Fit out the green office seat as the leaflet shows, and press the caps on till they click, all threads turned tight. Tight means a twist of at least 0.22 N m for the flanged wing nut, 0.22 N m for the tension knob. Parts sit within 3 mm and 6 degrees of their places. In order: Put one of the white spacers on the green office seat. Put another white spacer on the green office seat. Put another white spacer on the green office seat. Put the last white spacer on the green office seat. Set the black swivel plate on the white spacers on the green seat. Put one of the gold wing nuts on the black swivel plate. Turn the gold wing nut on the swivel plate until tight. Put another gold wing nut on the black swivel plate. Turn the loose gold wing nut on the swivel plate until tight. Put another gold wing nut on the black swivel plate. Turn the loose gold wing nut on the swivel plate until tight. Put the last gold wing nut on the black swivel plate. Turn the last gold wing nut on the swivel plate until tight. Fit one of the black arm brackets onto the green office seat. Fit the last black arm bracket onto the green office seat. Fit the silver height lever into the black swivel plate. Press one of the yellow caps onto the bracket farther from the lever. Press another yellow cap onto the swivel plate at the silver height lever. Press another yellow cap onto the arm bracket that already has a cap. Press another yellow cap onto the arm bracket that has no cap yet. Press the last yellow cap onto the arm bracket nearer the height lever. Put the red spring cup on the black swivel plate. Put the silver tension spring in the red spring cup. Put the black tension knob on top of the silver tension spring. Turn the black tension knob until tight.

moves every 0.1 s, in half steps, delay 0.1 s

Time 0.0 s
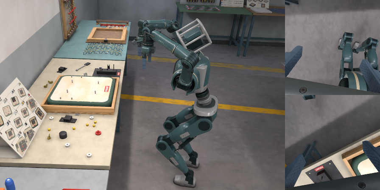C530 R508686733500600500472500404110e566645779 L515670642499600500529500596110e575645607

hold
R500496500 L500496500
R500486500e500486500 L500486500e500486500
R500474500e500472500 L500474500e500472500
R500462500e500462500 L500462500e500462500
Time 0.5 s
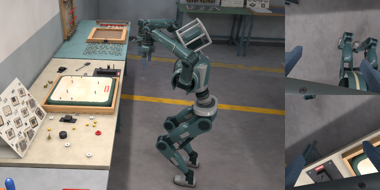C530 R508683733500600500472500404110e566644779 L515668642499600500529500596110e575644608

R500452500e500460497 L500452500e499458504
R500450500e500458497 L500450500e499456504
R500454500e501458498 L500454500e499458502
R500460500e500458500 L500460500e500460500
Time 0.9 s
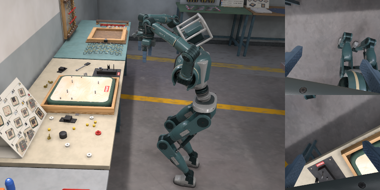C530 R508672733500600500472500404110e566633778 L515656642499600500529500596110e574632608

R500462500e499460502 L500462500e500460500
R500460500e499460502 L500460500e500460500
R500460500e500458500 L500458500e500460500
R500460500e500458500 L500460500e500460500
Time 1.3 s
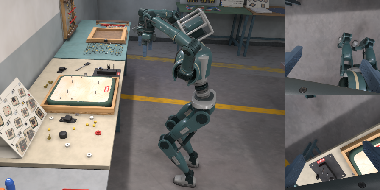C530 R508665733500600500472500404110e566627778 L515649642499600500529500596110e574626608

R500460500e500460500 L500462500e501460498
R500460500e500460500 L500460500e500460500
R500462500e500460500 L500460500e500460500
R500460500e500460500 L500460500e500460500
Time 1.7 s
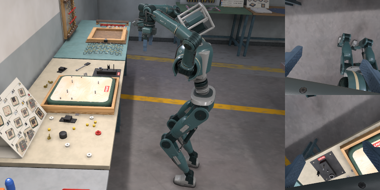C530 R508655733500600500472500404110e566616778 L515639642499600500529500596110e574615608

R500462500e499460502 L500462500e501460498
R500470500e499460504 L500470500e501462496
R500482500e499470504 L500484500e502474494
L500494500
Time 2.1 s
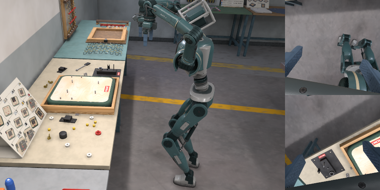C530 R508649733500600500472500404110e566609778 L515633642499600500529500596110e574609608

hold
hold
hold
hold
R512512521500502500500 L494520488e485522477
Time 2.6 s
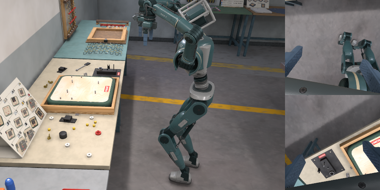C530 R508648733500600500472500404110e566608779 L515633642499600500529500596110e575607607

R527528544500506500500 L484544474e477540457
R542542569500510500500 L476570458e485546455
R551550583500514500500 L473588449e494546457
R557554592500518500500 L472600446e494554454
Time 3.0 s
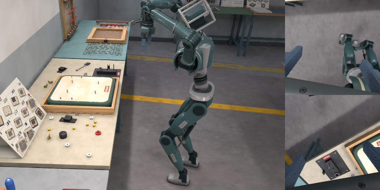C530 R515655744500600500466500406110e574607794 L511644635499600500529500596110e571617598

R558556595500520500500 L471604447
R558558595500520500500 L474610454500500500500
R557556592500522497500e557542589 L479612463
R557556592500524497500e551562593 L487616474
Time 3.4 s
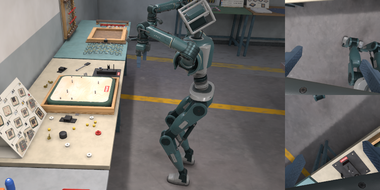C530 R527668764499600500453500412110e588613814 L505668625499600500529500596110e569631588

R558558595501526498500e558568588 L491618481e497550476
R558558595501526498500e565578581 L495620489500498500500e497544480
R558558595500526500500e571584573 L501620496e495540487
R558558595501524498500e576590562 L501620498
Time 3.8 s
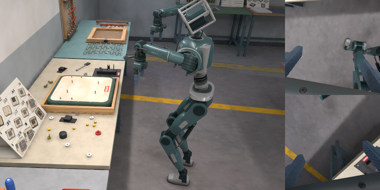C530 R538679782500600500439500421110e598625828 L503690622499600500529500596110e569639584

R558556595501524498500e579596551 L502612494498500499460
R558558595501524498500e581604541 L501580474500502500460
R558558595503524500500 L501546447500504500460
R558558595503522500500 L500534414499506502460
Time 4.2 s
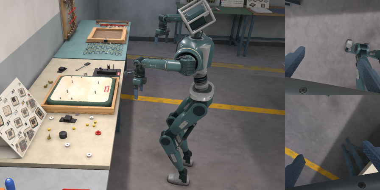C530 R550691802500600499425499434110e615646840 L503713620500600500529500596096e567644583

R558558595501522498500 L499540394499508502460
R558558595501520498500 L499546384500510500462
R556556594501518498500e571582479 L500548380500512500500
R550548585501514498500e563554476 L501548381499514502500
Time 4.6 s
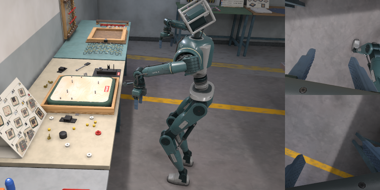C530 R562704823499600499415499447110e633670840 L504722599500600500535500594060e572641583

R542538569504508498500 L500546382499516502500
R524522542503504500500 L499548381499514502500
L499548381499514502500
R500498503501500498500 L499550381499512502500
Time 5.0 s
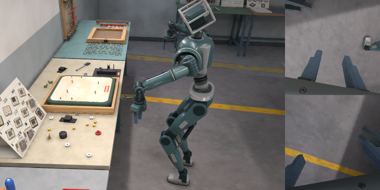C530 R571712836499600500412499453110e643679836 L504733573500600501545500589040e572645582

L499548384498512499500
L500542397498510499500
L498532417499506502500
L496518453
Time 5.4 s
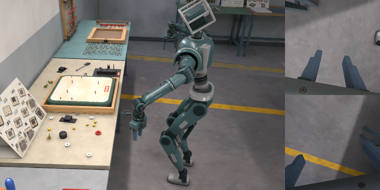C530 R571712837500600500412500453110e643678836 L504743549501600501553499585040e565656580

L498506486
hold
hold
hold
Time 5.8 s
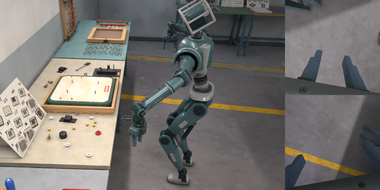C530 R571712837500600500412500453110e643678836 L504745543500600500554500584040e562660580

hold
B501501499
B505505497
L500502500 B511511493
B517517489
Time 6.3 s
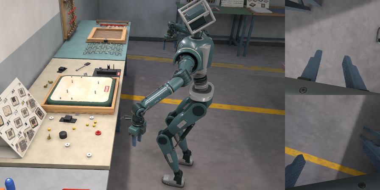C530 R571712837500600500412500453110e643678835 L503745543500600500554500584040e561659580

B523522486
B527526483
B531529480
B534532478
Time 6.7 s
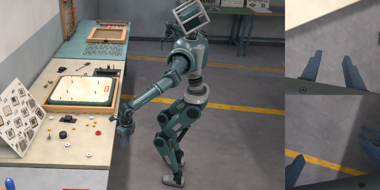C530 R564712832500600500410500457110e637678828 L485745542500600500557500582040e544659576

B536534477
B537535476
B538535476
B537535476
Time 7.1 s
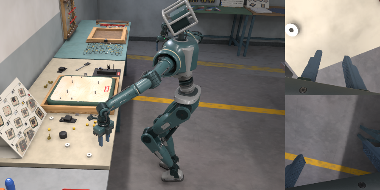C530 R553712825500600500407500464110e623678814 L451746542500600500563500577040e509660571

B535534478
R500500500 B532531479
B529527482
B525523484
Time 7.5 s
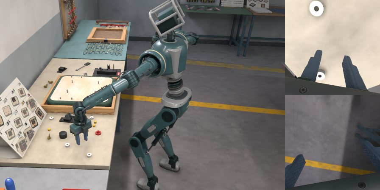C530 R542712819500600500405500470110e612678804 L422746543500600500568500573040e483660569

B519519487
B514514491
B508508495
hold
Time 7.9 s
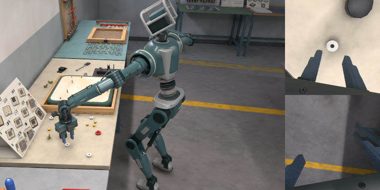C530 R537712817500600500404500473110e607678800 L407746545500600500571500571040e472660568

hold
hold
hold
hold
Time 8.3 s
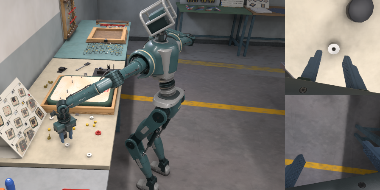C530 R536712817500600500404500474110e607678800 L406745545500600500571500571040e471660568

hold
L500522503
L500540507
L501532506498500499500
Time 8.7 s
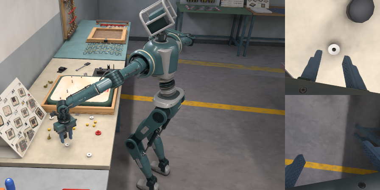C530 R536712817500600500404500474110e607678800 L406747545500600500571500571040e471660569

L502510501
hold
hold
L498520499
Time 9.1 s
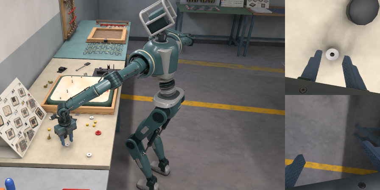C530 R536712817500600500404500474110e607678800 L406751546500600500571500571040e470662569

L498536499502500501479
L499528502
L500508500
hold
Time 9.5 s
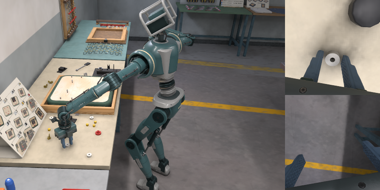C530 R536712817500600500404500474110e607678800 L406756546500600500571500571030e468664570

hold
hold
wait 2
L499472509
L494446523
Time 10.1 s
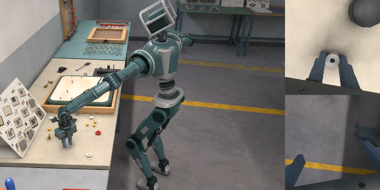C530 R536712817500600500404500474110e607678800 L406756546500600500571500571025e468664570

L486440561
L476452599
L471466620
L469476626
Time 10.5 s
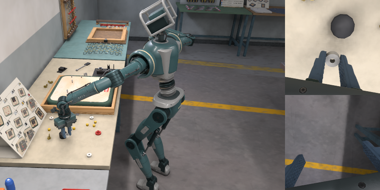C530 R536712817500600500404500474110e607678800 L403745558499600500571501571025e471658568

L470482628
L468482627
L469482626
L471482624
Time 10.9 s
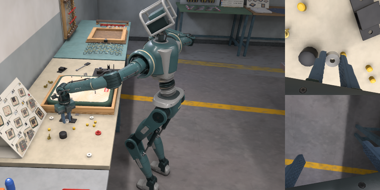C530 R536712817500600500404500474110e607678800 L396740586499600500571501571025e467662570

L471482627501502498500
L469484626
L469484626
L469484626e438548566
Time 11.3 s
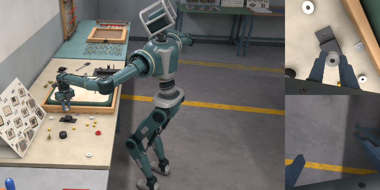C530 R536712817500600500404500474110e607678800 L389735616500600500571500570025e454679581

L468482627502500501500
L468482627
L469484626
L470484621
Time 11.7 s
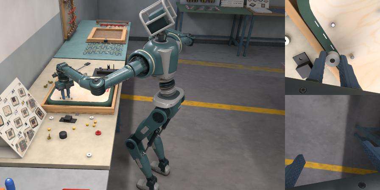C530 R536712817500600500404500474110e607678800 L382731643499600500571500571025e440686599

L473486611
L477488591
L484496564
L491504540
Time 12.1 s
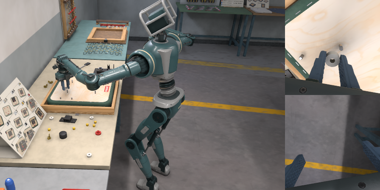C530 R536712817500600500404500474110e607678800 L377728666499600500571500570025e433687617

L496504519
hold
hold
L507506490
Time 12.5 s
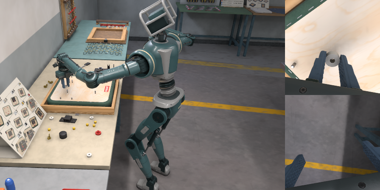C530 R536712817500600500404500474110e607678800 L376728669499600500571501571025e432688619

L514512483
L512514487
L503516495
L501520498
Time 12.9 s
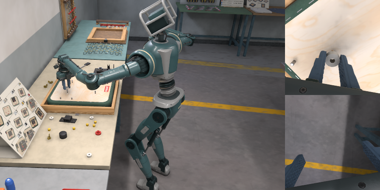C530 R536712817500600500404500474110e607678800 L378730667499600500571501570025e433689616

L500522500
L500522500
L500522500
L500518500
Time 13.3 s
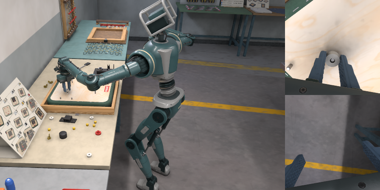C530 R536712817500600500404500474110e607678800 L378735667499600500571501570025e434690616

L500512500
L500506500
hold
hold
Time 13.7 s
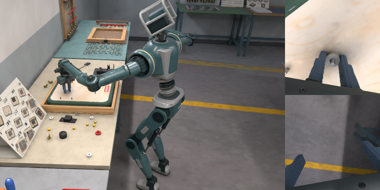C530 R536712817500600500404500474110e607678800 L378737667499600500571501570025e434691615

L500502500500500500510
hold
hold
hold
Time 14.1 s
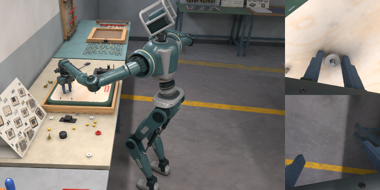C530 R536712817500600500404500474110e607678800 L378738667499600500571501570035e434692615

L500484500
L500456500
L502426497500500500505e493466493
L511408488
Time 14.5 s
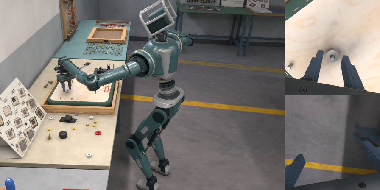C530 R536712817500600500404500474110e607678800 L378731667499600501571501570035e434690615

L522396476
L536390464e504440456
L553404447e521430426
L573432425e540446406
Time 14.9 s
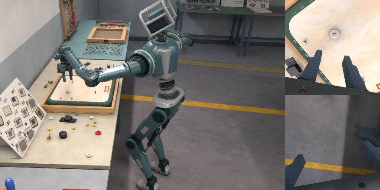C530 R536712817500600500404500474110e607678800 L386707659498600500571501571040e435676605

L585462411e559472397
L592484406e577482392
L595500405
L595512405
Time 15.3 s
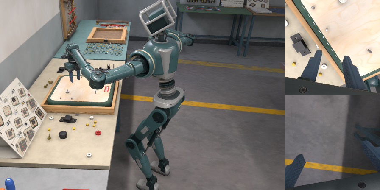C530 R536712817500600500404500474110e607678800 L402702642498600501571501571040e446672588

L588536411
L578562421
L564590435
L546610452e566474473
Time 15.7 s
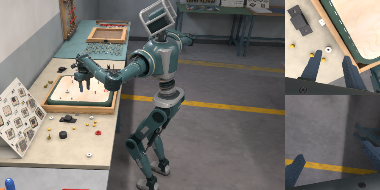C530 R536712817500600500404500474110e607678800 L420712624498600500571501570040e469664569

L533622467
L525626476
L521618478
L518602481
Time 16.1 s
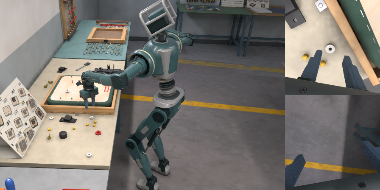C530 R536712817500600500404500474110e607678800 L427739617499600500571501570040e478660565

L514572488
L505532493
hold
L500498500
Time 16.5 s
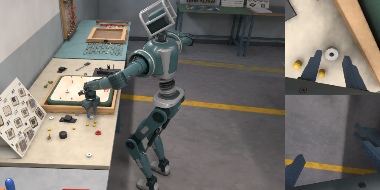C530 R536712817500600500404500474110e607678800 L429751614499600501572501570040e476660566

hold
hold
L497518500498500499500
L496532499498500499479
L497526500
